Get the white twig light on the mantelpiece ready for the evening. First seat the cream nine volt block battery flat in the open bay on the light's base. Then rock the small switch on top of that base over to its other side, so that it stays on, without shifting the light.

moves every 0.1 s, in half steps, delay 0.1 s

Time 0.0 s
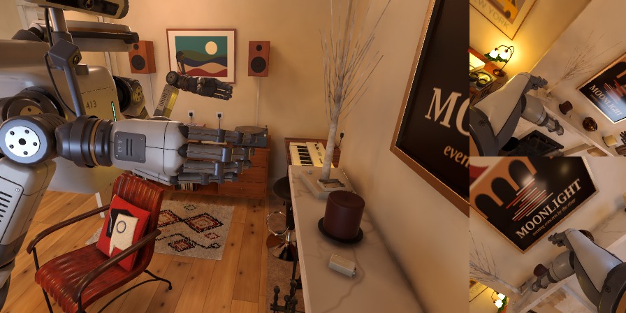C523 R494529338572520566569490428096t515488623i521606624m504606625r487607622l472604602e407580313 L483532482538517409408501461096t515512623i521394624m504394625r487393622l472396602e415583493

hold
Rm500498500
Ri498500500m500481499r500489501l500498501
Ri496500500m500456485r500458494l502476507 L500500500
Ri495500500m502444462r502436467l506446496
Rm502458456r503448447l507438468
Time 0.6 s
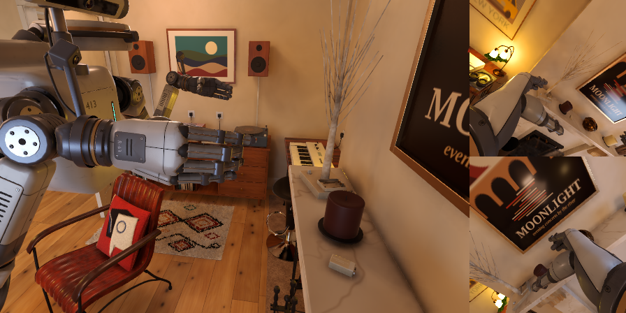C523 R494529338572520566569490428086t515488623i518605624m504574618r487579621l473590608e407580313 L483532482538517409408501461096t515512623i521394624m504394625r487393622l472396602e415583493

Ri498500500m502481468r502475456l504461454
Rl502488462
Rm500498493
Rm500500495r500501495l501500494
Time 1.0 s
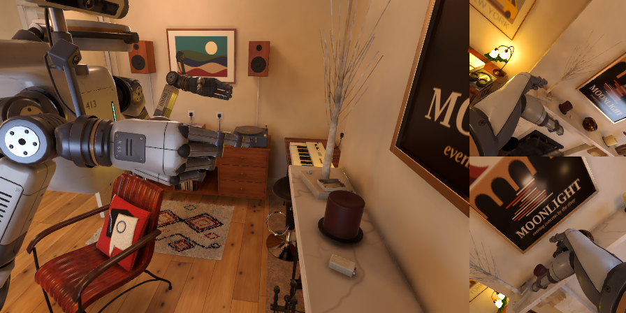C523 R494529338572520566569490428071t515488623i516605624m506544579r490539571l478539563e407580313 L483532482538517409408501461096t515512623i521394624m504394625r487393622l472396602e415583493

Rr500500498l500500498 Lm500502500
Rr500500498 Li498500500m500519499r500511501l500502501
Rr500500498 Li496500500m500544485r500542494l502524507
Rr500500498 Li495500500m501556462r502564467l506554496
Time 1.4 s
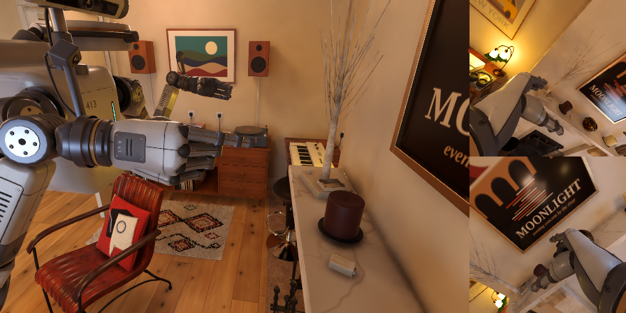C523 R494529338572520566569490428072t515488623i516605624m506544574r490539568l479539560e407580313 L483532482538517409408501461096t515512623i520394624m504405625r487400622l472397603e415583493

Lm502542456r503552448l507562468
Rr500501499 Li498500500m502519468r502525456l504539454
Ll502512462
Lm501501493
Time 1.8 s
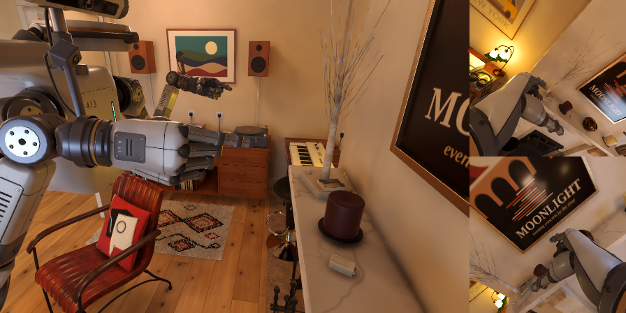C523 R494529338572520566569490428072t515488623i516605624m506544574r490540566l478539560e407580313 L483532482538517409408501461071t515512623i516396624m506456580r490460573l478462570e415583493

Rt500501500i500499500 Lt500499500i499501500m500500495r500499495l501500494
R504504501509500502500t500512501i499489501 L505502497503504497500t500489501i499511501l500500498
R510512500525498505500 L513506493509510492500t500486501
R517520501538498508500t500515501i500485501 L522508489516514487500t500485501i500515501
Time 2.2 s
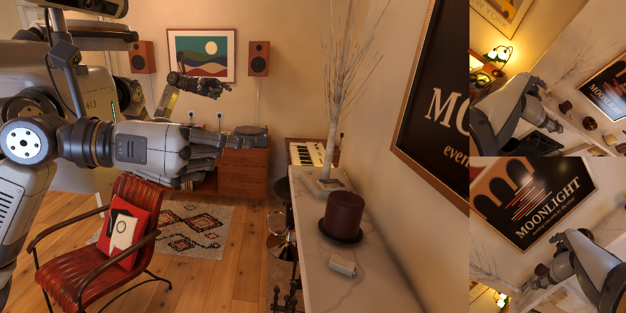C523 R495529338572517567569495428062t515494624i515599625m506544574r490540566l478539560e407580314 L483533482537518409407503463062t515506624i515402625m506456574r490460567l479461560e415583493

R523524501549498509500t500507501i500492501 L524510486518518484500t500493501i501507501r500500499
R527528501558498514500t501524500i502475500m500500497r500500498l501500498 L528512484521520481500t501476500i502525500m500500497r500500497l501500498
R530532504569498517500t500510500i500491500m500500499r500500499l501500499 L534514481525524476500t500490500i500508500m500500499r500500499l501500499
R530532504569500520500t501526496i502476496m500500498r500500498l500500498 L538516479527526473500t501474496i501523497m500500498r500500498l500500498
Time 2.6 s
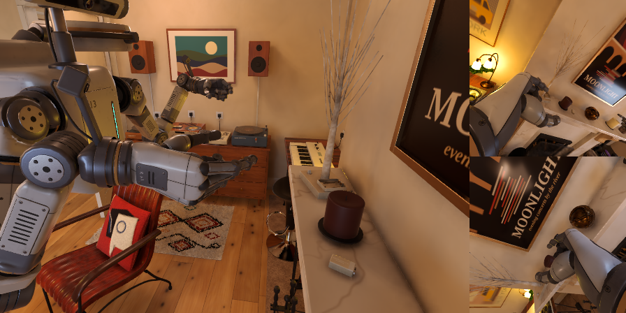C523 R500534338570495571569529434033t516513625i516579626m506544573r490540565l479539559e410585320 L489535479526528408404520479033t516487625i516421626m506456573r490460565l479461559e420582493

R531534507568500522500t499491500i499510500m500500502r500500501l500500501e528522548 L539518478530526470500t499509499i499490499m500500502r500500501l500500501
R531534507569500523500i499513500 L539518475531526468500t499512500i499488500
R531534507569502526500r500500502 L539518475531526468500
R531532507567504529500 L539518475532524467500i500494500
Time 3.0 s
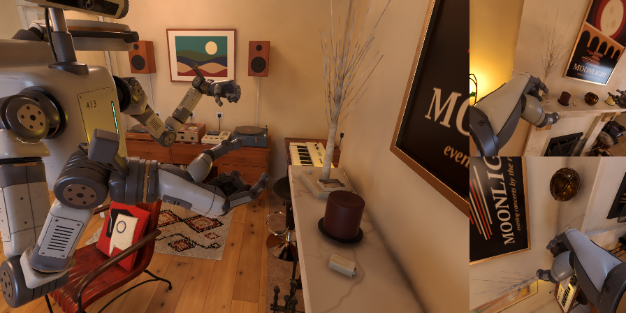C523 R507540339573471562561569461038t515511625i515584626m506544574r490540565l479539559e415590330 L497540473515544411410543506038t515489624i515416625m506456574r490460566l479461559e428580494

R531530507567506529500t500498499 L539520475531524466500
R531532507566506530500 L537520473531524466500
R529532508564506532500e523498516 L537518473531524466500
R531530510563510533500e523494506 L536518472529522464500
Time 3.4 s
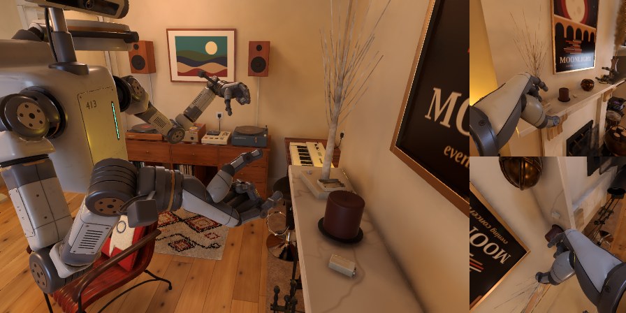C523 R514547340582462542542591500043t515507624i515587625m506544574r490540566l479539560e421592338 L505544468512560421427559534043t515493624i515413625m506456574r490460566l479461559e438576495

R532530508563512536500e524492499 L534520471530522463500
R532528508562514538500e528490500 L532522470530522463500
R532528508559514538500e528486497 L532522470531522466500
R532526511558518540500e528484491 L531524468531522466500
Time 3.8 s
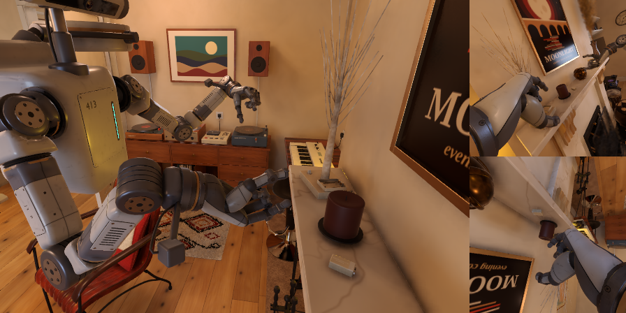C523 R522553341594472518518589541043t515507624i515587625m506544574r490540566l479539560e427590339 L513549462518573434453565559043t515493624i515413625m506456574r490460566l479461559e446573493

R534528509558520542500e532482495 L530524470530522463500
R534528509558524542500e535480498 L529524467530524463500
R535528511556526543500e535478498 L528524466530524463500
R535528511553528543500e535476495 L526526465530522463500
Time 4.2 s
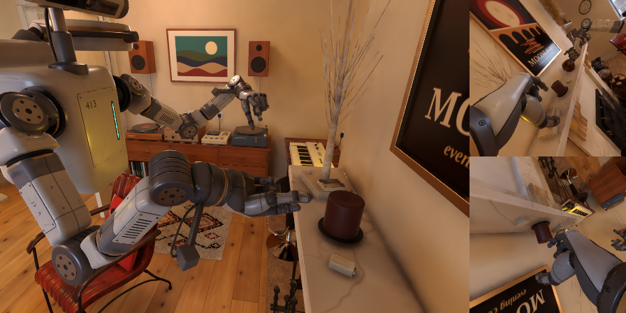C523 R529560343600500496503567574043t515507624i515587625m506544574r490540566l479539560e434586338 L520555455528581448482558580043t515493624i515413625m506456574r490460566l479461559e453569491

R535528511551532542500e536474493 L523526465530522463500
R535530511551536542500e535474498 L523526465529522464500
R535530511550538540500e536474501 L523528465531522466500
R537532512547542538500e533472501 L522528464531524466500
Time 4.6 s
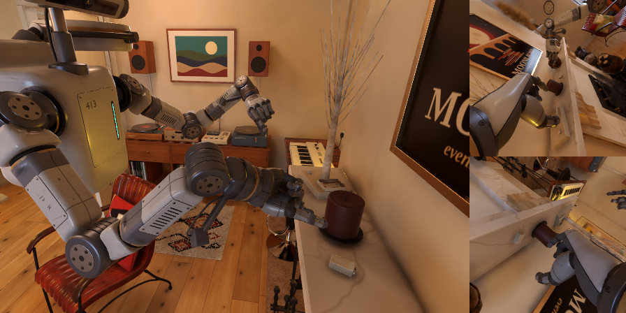C523 R537568344591536479507536593043t515507624i515587625m506544574r490540566l479539560e442581338 L526561448543582461510539592043t515493624i515413625m506456574r490460566l479461559e458568487

R537532512545544537500e531470497 L519526464529524467500
R537534512545546534500e530470501 L518526465528522469500
R535534511542550531500e527472501 L515526469527520470500
R531532512535546526500e523474498 L516522471520516478500
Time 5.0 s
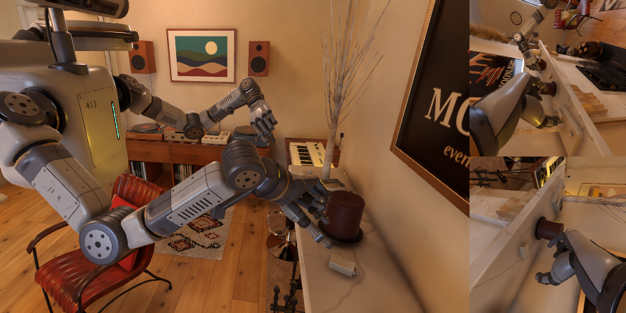C523 R545577346568567469534509594043t515507624i515587625m506544574r490540566l479539560e449574338 L531566441556577471532512594043t515493624i515413625m506456574r490460566l479461559e461567484

R527530511529540521500e518476497 L516522474514512486500
R524532509520528514500e514482501 L515520476508506494500
R524534509e507490503 L513518477
R518528510503502500500e503496503 L510512485500500500500
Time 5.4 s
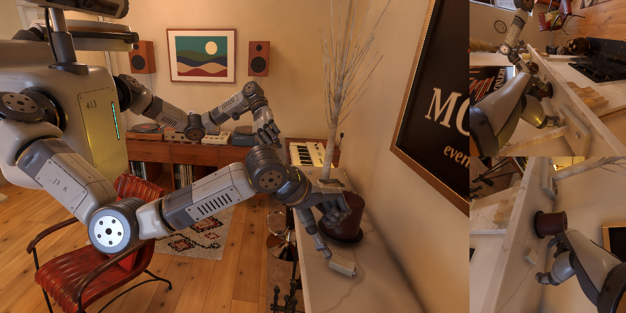C523 R550584348549581468556499583043t515507624i515587625m506544574r490540566l479539560e453569338 L534571435561575474539500592043t515493624i515413625m506456574r490460566l479461559e463568481

hold
hold
hold
R501500498t500502500i500498500 L500500500
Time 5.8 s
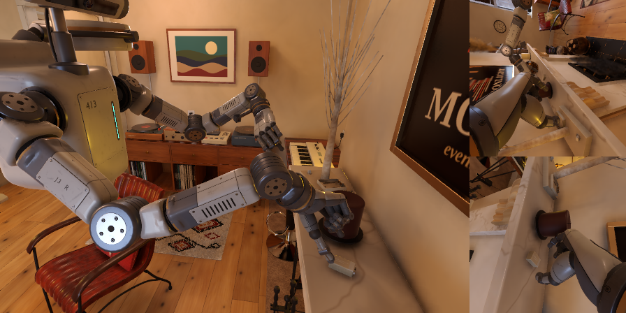C523 R552587349549581468556498583043t515507624i515587625m506544574r490540566l479539560e454568338 L535572434561575474539500592043t515493624i515413625m506456574r490460566l479461559e463568479

R504504498t500506500i500494500
R507508501
R512514502t500505500i500494500
R514520499t500504500i500495500e505492497
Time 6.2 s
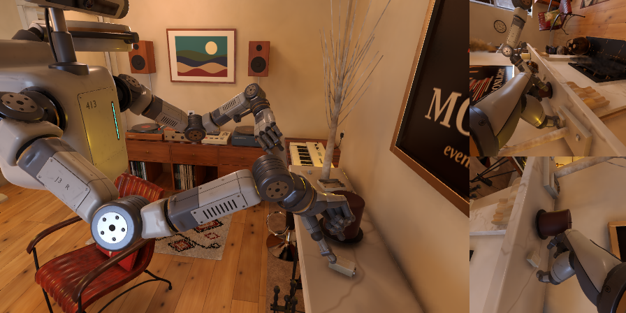C523 R553588349549581469556498583036t515512624i515582625m506544574r490540566l479539560e454568338 L535572434561575474539500592043t515493624i515413625m506456574r490460566l479461559e463568479

R514524496498498499500i500495500e505490491
R512526494t500503500i500495500
R509524495t500504500i500495500
R507520498i500495500
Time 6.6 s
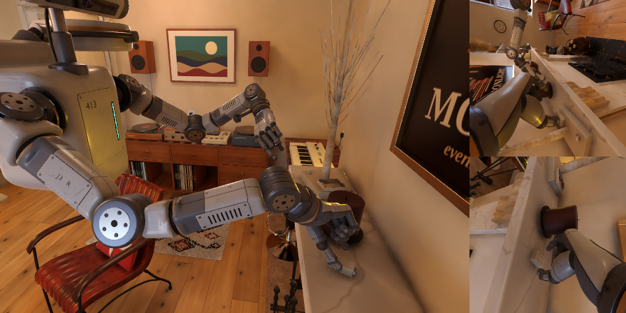C523 R556593348550581468555499583029t515516624i515576625m506544574r490540566l479539560e455566338 L535572434561575474539500592043t515493624i515413625m506456574r490460566l479461559e463568479

R504516498t501504500i500495500
R503512500t500504500i500495500
R501506498t500504500i500495500
Rt500504500i500495500
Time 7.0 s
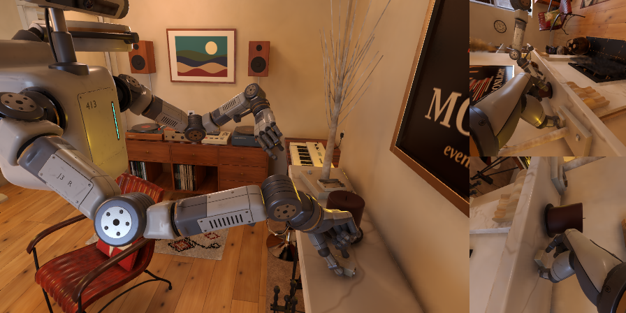C523 R557597348550581468555499583022t515520624i515570625m506544574r490540566l479539560e456566339 L535572434561575474539500592043t515493624i515413625m506456574r490460566l479461559e463568479

Rt500504500i500495500
Rt500504500i500495500
Rt500504500i500495500
Rt500504500i500495500
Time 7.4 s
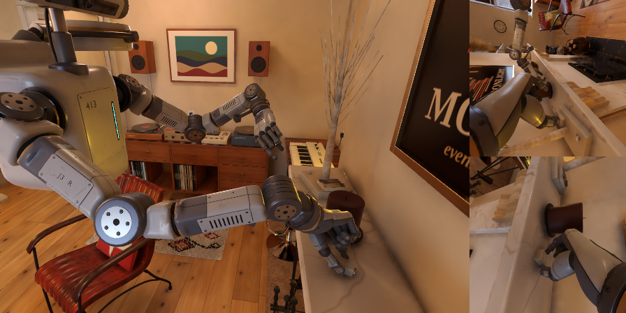C523 R557596348550581468555499583015t515524624i516565625m506544574r490540566l479539560e456566339 L535572434561575474539500592043t515493624i515413625m506456574r490460566l479461559e463568479

Rt500499500i500499500
Rt500505499i500494498m500500499r500500499l500500499
Rt501511497i502488496m500500497r500500497l500500497
R500498500t501516496i502485495l501500497
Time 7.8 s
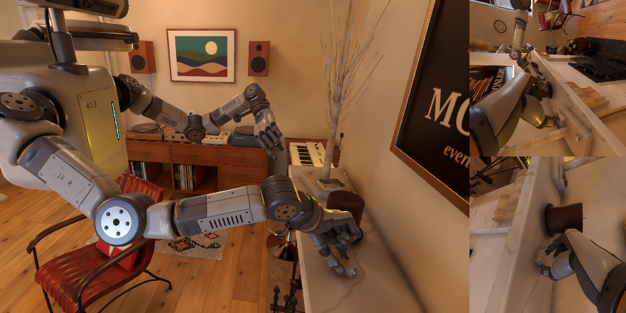C523 R557596348550581468555499583013t515525624i515563625m506544574r490540566l478539559e456566339 L535572434561575474539500592043t515493624i515413625m506456574r490460566l479461559e463568479

R497486503t501516496m500500497r500500497
R492470506t501516496i502486495m500500497r500500497l501501497
R482462516500498500500m500500497
R469464529m500500497r500500497
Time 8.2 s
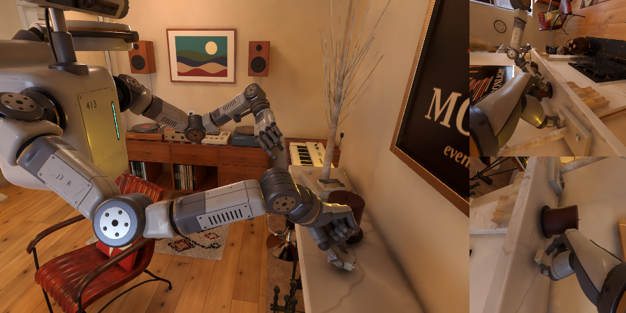C523 R555592349550581469555498584012t515526624i515562625m506544570r490540562l479540555e456566338 L535572434561575474539500592043t515493624i515413625m506456574r490460566l479461559e463568479

R455470543502496501500m500500497r500500497l500500498
R442476556502494501500
R443482567500494500500m500500497r500501497l500501498
R448486576500494500500
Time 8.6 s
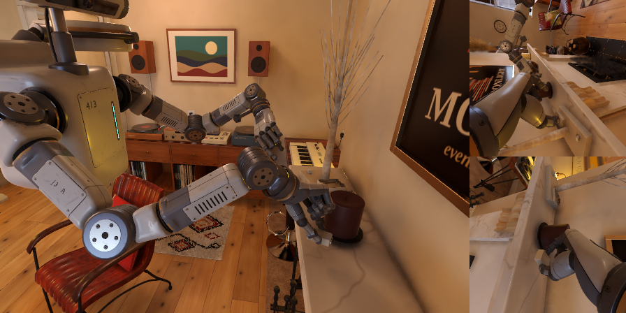C523 R545586359551581471552498585012t515526624i515562625m506544567r490540559l479540553e451571337 L535572434561575474539500592043t515493624i515413625m506456574r490460566l479461559e463568479

R461488587500490500500m500500497l500501498e497510513
R478494590499486502500e511492509
R499502590502484501500m500501498r500501499l500501499e524476509
R519512585502484501500e532464511
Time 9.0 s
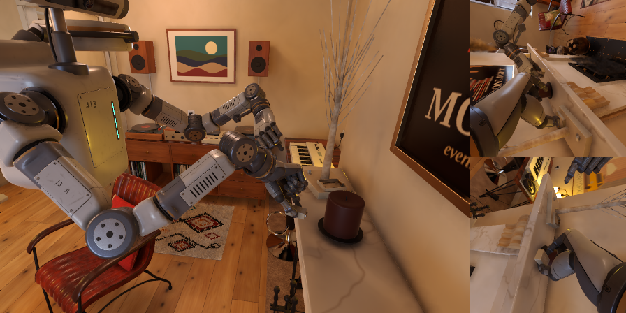C523 R538584378554581474545499589012t515526624i515562625m506544564r490541557l478541551e450574339 L535572434561575474539500592043t515493624i515413625m506456574r490460566l479461559e463568479

R539522576e540454517
R552528563500496500500r499502499e543452530
R554530544e534464541
R552528532
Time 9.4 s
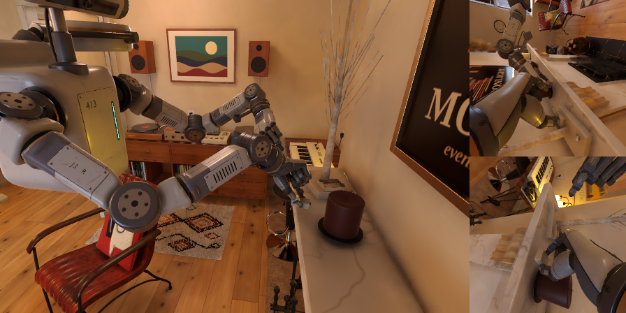C523 R546589393554581477539499592012t515526624i515562625m506545563r490543556l478542551e458565343 L535572434561575474539500592043t515493624i515413625m506456574r490460566l479461559e463568479

R543524520
R533518514
R519516508
R505516504
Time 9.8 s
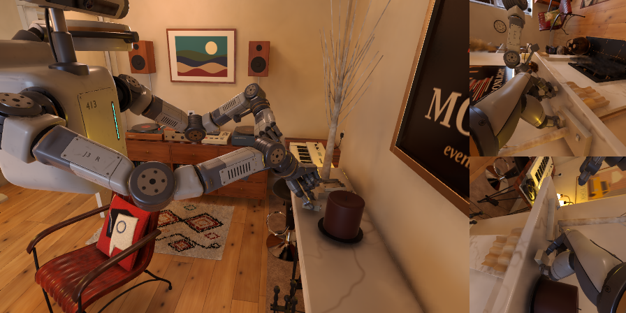C523 R555594397554581478539499592012t515526624i515562625m506545563r490543556l478542551e463560353 L535572434561575474539500592043t515493624i515413625m506456574r490460566l479461559e463568479

R500514500
R500510500
R500506500
hold
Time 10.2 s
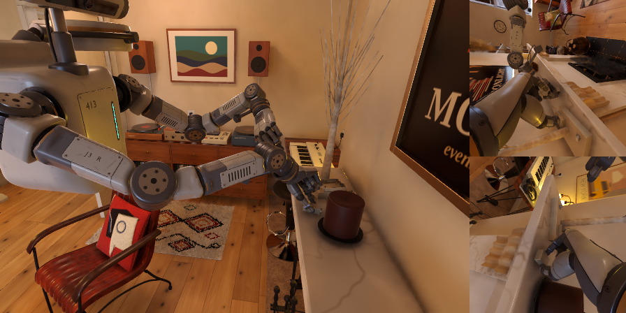C523 R555597398555581478539499592012t515526624i515562625m506545563r490543556l478542551e463560354 L535572434561575474539500592043t515493624i515413625m506456574r490460566l479461559e464568479

hold
R498504499t501508498i501493498
R500506500t501500500i500499500
R500506500t500498500i500502500
R500502500t500496500i500504500
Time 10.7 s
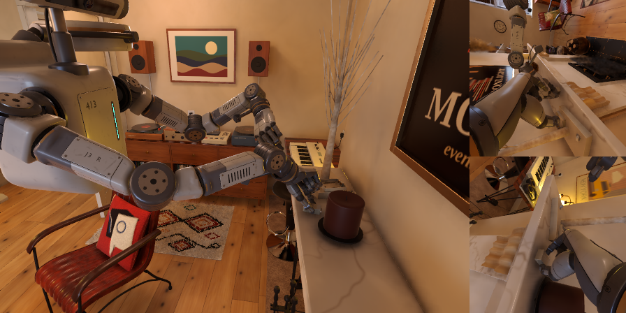C523 R555597398555581478539498592013t514526624i515562625m506545563r490543556l478542551e463560354 L535572434561575474539500592043t515493624i515413625m506456574r490460566l479461559e463568479

R496490502t500490500i500513500m500500502r500499502l500499501
R490472502t501484500i500519500m500501504r501496503l501497503
R480456499t501490500i500515500m500500506r500499505l500499504e500492469
R468448495i500507500m500500506r500499504l500499503e498490455
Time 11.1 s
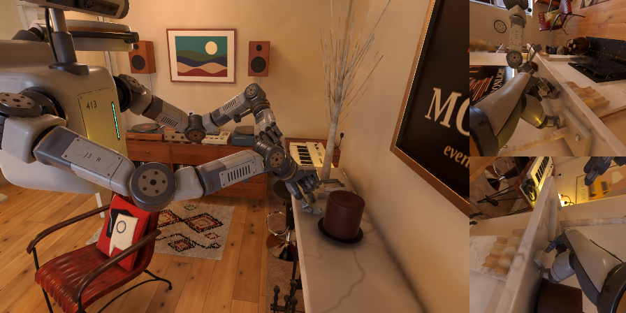C523 R554595398554581478539499592029t515516624i515574625m506545565r490542557l478541552e462560353 L535572434561575474539500592043t515493624i515413625m506456574r490460566l479461559e463568479

R450448488m500499505r500501505l501499506e489500444
R435450478m500499504r500499505e478512441 L501502496
R428454468m500499504r500499504e473518442 L505506478497502500500
R429456458m500499503r500500502 L513512456496504502500
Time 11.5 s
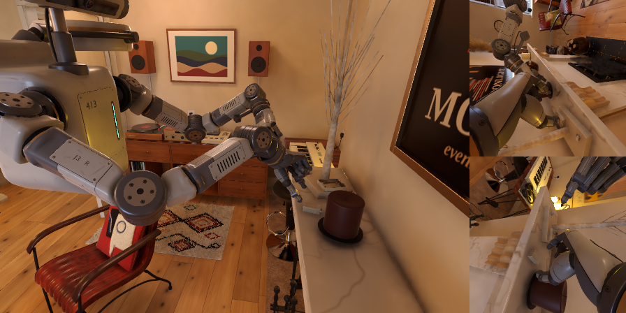C523 R544584395555581478539498592037t515511624i515582625m506545571r490541564l479539558e460561342 L536572434561575474539500592043t515493624i515413625m506456574r490460566l479461559e464568479

R432460444r500500501 L521518437496504502500
R434462436 L526522423497504500500
R439470432 L527524416
R442472432 L527526413501498498500
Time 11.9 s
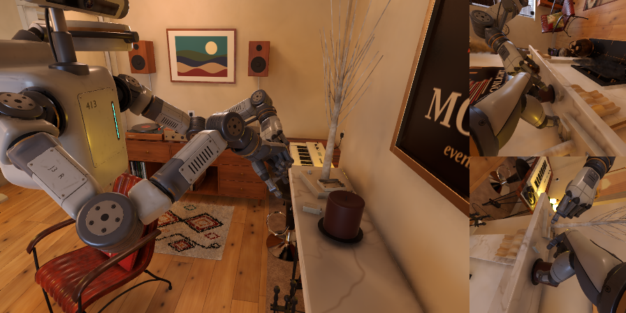C523 R528575384555581478539498592036t515511624i515582625m506544574r490540566l479539559e453563328 L540576421559574469542503591043t515493624i515413625m506456574r490460566l479461559e467568471

R447476436 L526528421504496498500
R454478442 L523530434505494497500
R462482451 L519528451
R471486463 L515522469
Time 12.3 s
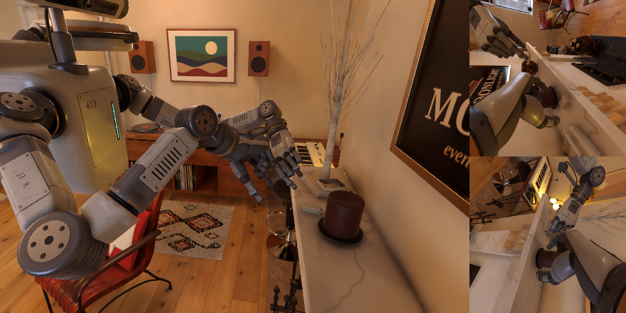C523 R517569371555581478539498592036t515511624i515582625m506544574r490540566l479539559e444562316 L545582404561575473540501591043t515493624i515413625m506456574r490460566l479461559e471567460

R484492482 L509512486
hold
hold
hold
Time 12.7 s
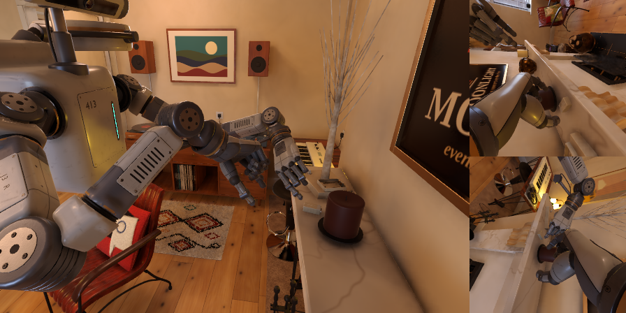C523 R512567366555581478539499592036t515511624i515582625m506544574r490540566l479539559e440561311 L547585400561574473540500592043t515493624i515413625m506456574r490460566l479461559e472567457

hold
hold
R500500500 L504508498498498496500t501494500i500505500
L509516495496498492500
L513522493498498490500i500505500
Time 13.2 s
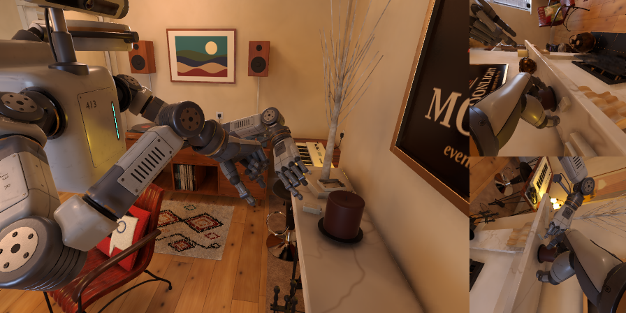C523 R513568366554581478539499592036t515511624i515582625m506544574r490540566l479539559e440560311 L548585400562573473539500592042t515492624i515414625m506456574r490460566l479461559e471568457

L515528491496498492500t500496500i500505500
L513532493496500492500i500505500
L513530493498500493500t500497500i500505500
L511526496t500497500i500505500
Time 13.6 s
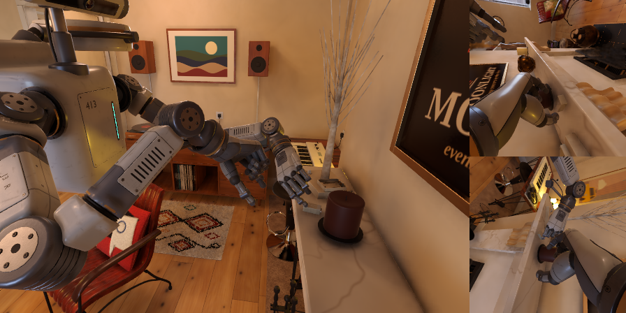C523 R513568366554581478539499592036t515511624i515582625m506544574r490540566l479539559e440560311 L551591398567569472539500592032t515486624i515421625m506456574r490460566l479461559e470570455

L507522498t500496500i500505500
L504516498498500499500t500496500i500505500
L504512498t500496500i500505500
Lt500496500i500505500
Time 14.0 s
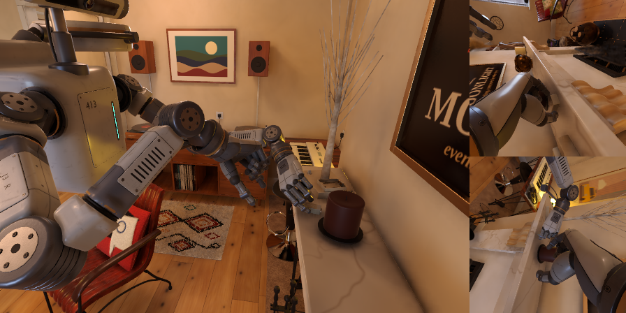C523 R513568366554581478539499592036t515511624i515582625m506544574r490540566l479539559e440560311 L553596397568567471538500592026t515482624i515427625m506456574r490460566l479461559e470570453

Lt500496500i500505500
Lt500496500i500505500
Lt500496500i500505500
Lt500495500i500505500
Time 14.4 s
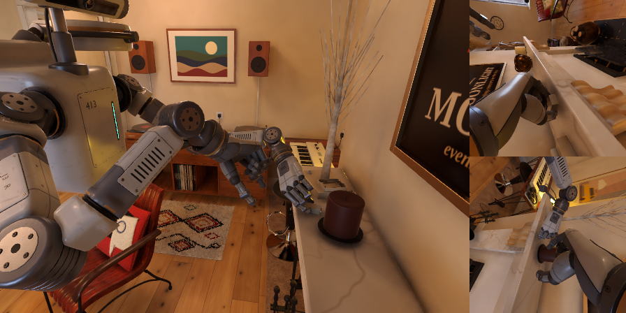C523 R513568366554581478539499592036t515511624i515582625m506544574r490540566l479539559e440560311 L553597397569567471538500592018t515478624i515432626m506456574r490460566l479461559e470570453

Lt500495500i500505500
Lt499495500i500506500
Lt500496499i501506498
Lt501488497i502512496m500500497r500500498l500500498
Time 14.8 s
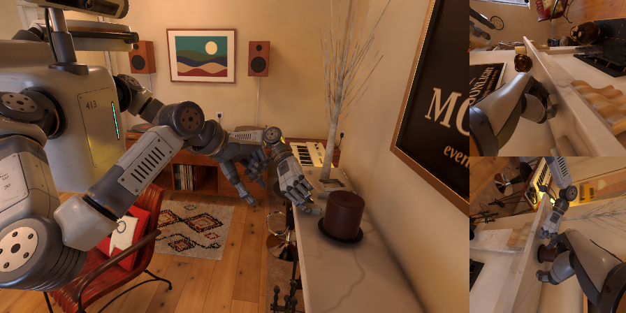C523 R513568366554581478539499592036t515511624i515582625m506544574r490540566l479539559e440560311 L553596397569567471538500592013t515474625i515436626m506456574r490460566l479461559e470570453

L500498500t502480494i503518493r500500497l501500497
L500486500t502479493i503518493m500500497
L503468503t502478494i503520493m500500497r500500497l501499497
L508454506500496500500t502479494m500500497r500500497
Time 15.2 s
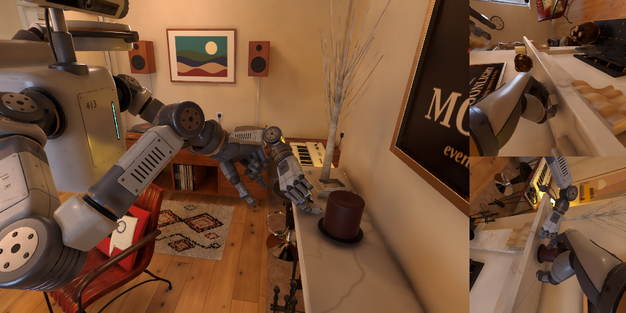C523 R513568366554581478539499592036t515511624i515582625m506544574r490540566l479539559e440561311 L553596397568567471538500592011t515473624i516438625m506456572r490460563l479461557e470570453

L512446510500492500500m500500497l500500498
L520440519500484500500m500500497r500500497l500500498
L530436527500476500500
L530450530500470500500m500500497r500499497l500499498
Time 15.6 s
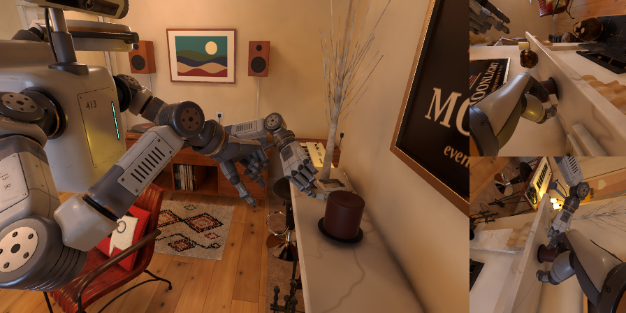C523 R513568366554581478539499592036t515511624i515582625m506544574r490540566l479539559e440560311 L556584400570567476532500595011t515473624i516438626m506456568r490460560l479460554e472566455

L528470526500466500500
L527488524501466498500m500500497r500499498l500499498
L528494523501466498500
L523502519500468500500
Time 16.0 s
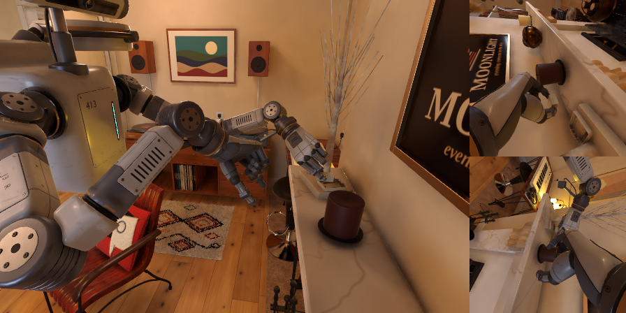C523 R513568366554581478539499592036t515511624i515582625m506544574r490540566l479539559e440561311 L562576407574567494508500600011t515473624i516438626m506456565r490459558l478459552e473565456

L522504518498470499500m500499498r500499499l500499499
L524516525500480500500
L530524530500490500500
L528526528r499499499
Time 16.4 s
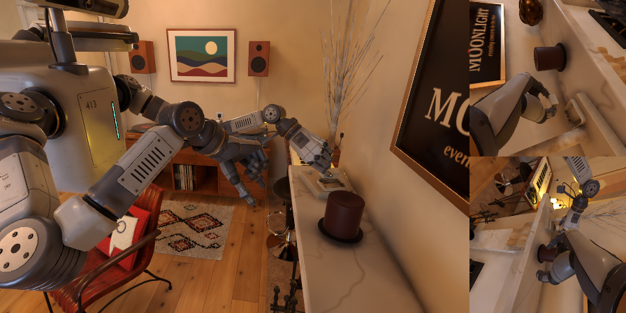C523 R513567366554581478539499592036t515511624i515582625m506544574r490540566l479539559e440560311 L568578412573567509487500599011t515473624i516438626m507455563r490458556l478458551e473565455

L521522522
L510514510501500498500
L502504504
hold
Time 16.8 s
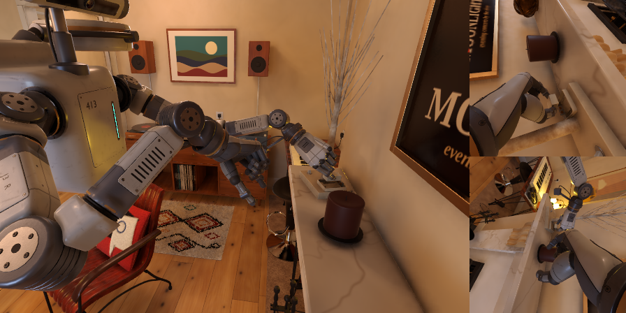C523 R513568366554581478539499592036t515511624i515582625m506544574r490540566l479539559e440561311 L572582417574567510486500599012t515473624i516438626m507455562r490457556l478458550e474563455

L500500500
L502502501
L503504505
L506506512
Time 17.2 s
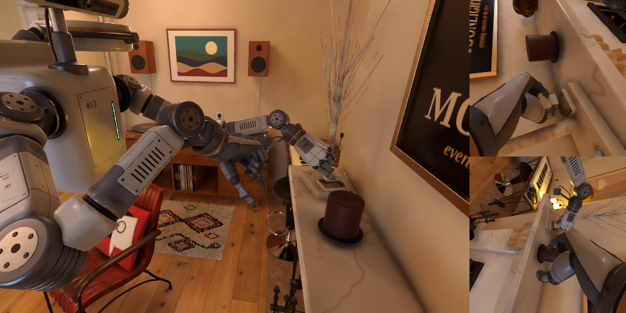C523 R513568366554581478539499592036t515511624i515582625m506544574r490540566l479539559e440561311 L572583417574567510486500599012t515473624i516438626m507455562r490457556l478458550e474563455

L506510515497500500500
L506514512
L502516507
L502516501
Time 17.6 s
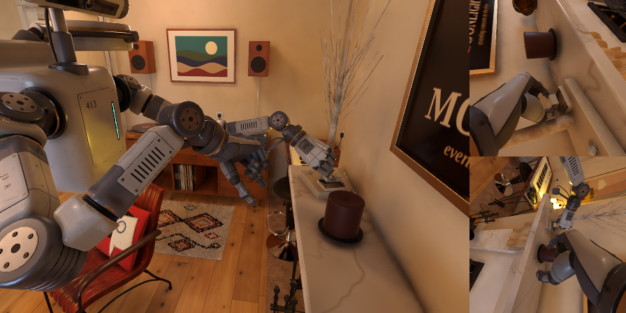C523 R513568366554581478539499592036t515511624i515582625m506544574r490540566l479539559e440561311 L574585419574567509486501599012t515473624i516438626m507455562r490457556l478458550e474563456

L500514500
L500512500
L500510500
L498508499
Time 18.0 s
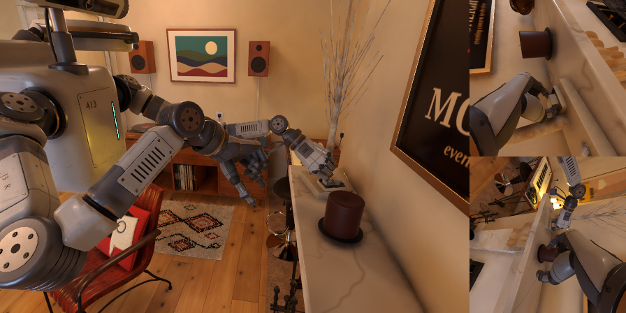C523 R513568366554581478539499592036t515511624i515582625m506544574r490540566l479539559e440560311 L574588419574567510486501599012t515473624i516438626m507455562r490457556l478458550e474564456

L498504499
hold
hold
L500502500t502490498i502511497
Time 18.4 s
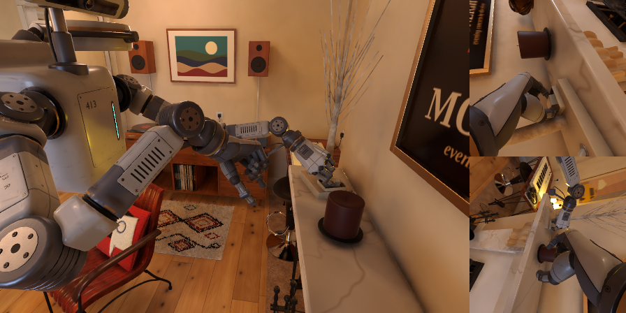C523 R513567366554581478539499592036t515511624i515582625m506544574r490540566l479539559e440560311 L574589419574567509486501599012t515473624i516438626m507455562r490457556l478458550e474564456

L500498500t501500500i500501500
L500490500t501502500i500498500
L497480500t500504500i499496500
L497472500500496500500t500504500i500496500
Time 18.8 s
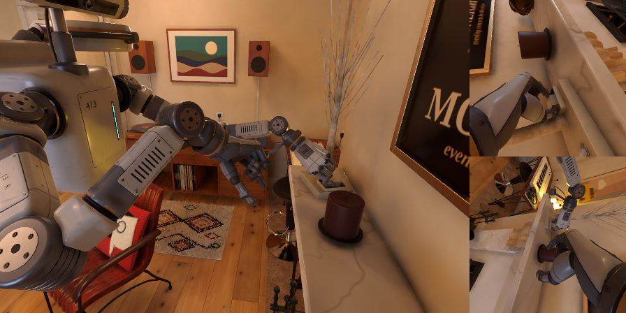C523 R513568366554581478539499592036t515511624i515582625m506544574r490540566l479539559e440561311 L574588419573567509486501599015t515475625i516436626m507455562r490457556l478458550e474564456

L496474502500488503500t500502500i500495500m500500501r500500501l500500501
L496482502502478504500t500499500m500501505r500500503l500502504
L497492500503470505500m500501508r501503505l501502506
L498496499502468507500m500501508r500502506l501501503
